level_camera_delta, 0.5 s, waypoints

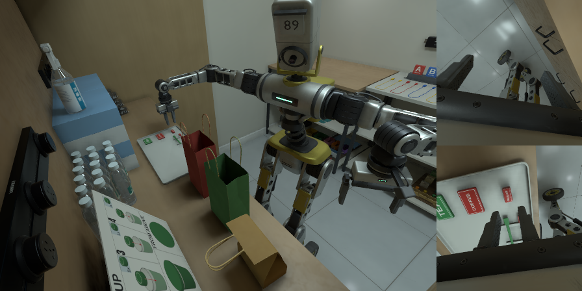R -321 592 1109, 1 100 0, 84 -1 55, 29. L 353 502 397, 0 100 0, -95 0 32, 110. Base. Camera 1574, -5 57 82, 100 9 0

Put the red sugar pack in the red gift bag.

R497564503501501500500 L500500500 B500500500
